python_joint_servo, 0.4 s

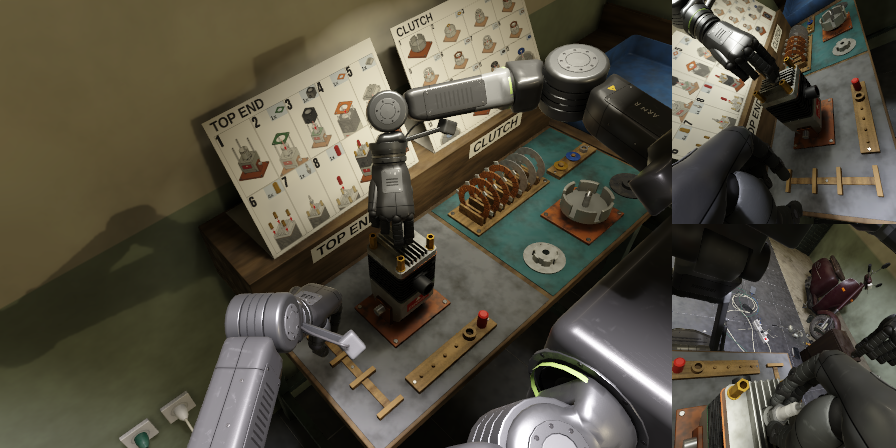R joints 95 16 -98 73 133 -83 -88, 423 3 1085, 0 -1 -100, -78 63 -1, 14, tips 15 31 124, 24 59 125, 6 61 125, -10 41 58, -21 39 53. L joints 111 81 -110 129 103 -53 -16, 338 238 1092, 0 0 -100, -50 87 0, 13, tips 15 -27 124, 15 -67 125, 7 -44 74, -10 -40 66, -22 -39 59. Torso joints 393. Base. Camera -41 435 1787, 58 -37 -72, -62 -78 -10
right.servo_j([1.666, 0.272, -1.703, 1.272, 2.328, -1.457, -1.532])
right.gripper.move(0.014)
right.move_thumb(0.015, 0.031, 0.124)
right.move_index(0.024, 0.059, 0.125)
right.move_middle(0.006, 0.061, 0.125)
right.move_ring(-0.010, 0.041, 0.058)
right.move_little(-0.021, 0.039, 0.053)
left.servo_j([1.939, 1.412, -1.917, 2.250, 1.791, -0.920, -0.278])
left.gripper.move(0.013)
left.move_thumb(0.015, -0.027, 0.124)
left.move_index(0.015, -0.067, 0.125)
left.move_middle(0.007, -0.044, 0.074)
left.move_ring(-0.010, -0.040, 0.066)
left.move_little(-0.022, -0.039, 0.059)
torso.move(0.393)
base.move(0.000, 0.000, 0.000)

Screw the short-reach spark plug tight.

right.servo_j([1.843, 0.498, -1.912, 1.709, 2.145, -0.768, -0.607])
right.gripper.move(0.000)
right.move_thumb(0.018, 0.058, 0.114)
right.move_index(0.022, 0.045, 0.120)
right.move_middle(0.005, 0.047, 0.119)
right.move_ring(-0.011, 0.042, 0.056)
right.move_little(-0.021, 0.041, 0.051)
left.servo_j([1.940, 1.412, -1.916, 2.248, 1.794, -0.922, -0.281])
left.move_thumb(0.015, -0.028, 0.124)
left.move_index(0.015, -0.066, 0.125)
left.move_middle(0.006, -0.044, 0.074)
left.move_little(-0.021, -0.040, 0.058)
